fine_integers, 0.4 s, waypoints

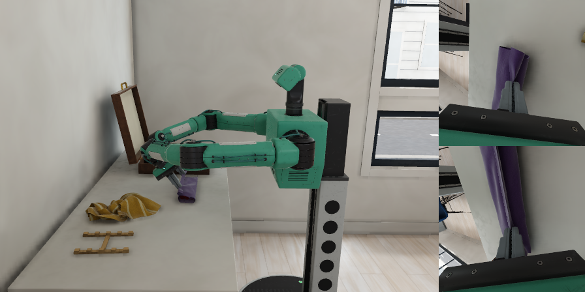R 555 -186 62, -58 1 -82, 82 1 -58, 2. L 558 -5 61, -57 -1 -82, 82 1 -57, 2. Base. Camera 405 1667 686, -2 -97 -25, -100 1 2
55490,-18621,6161,-18628,-18682,5865,221,55757,-488,6106,-18614,-18894,5997,236,0,0,0

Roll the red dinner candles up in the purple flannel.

56430,-18672,5257,-18398,-18449,6177,425,56734,-431,5232,-18423,-18621,6203,488,1,-24,0
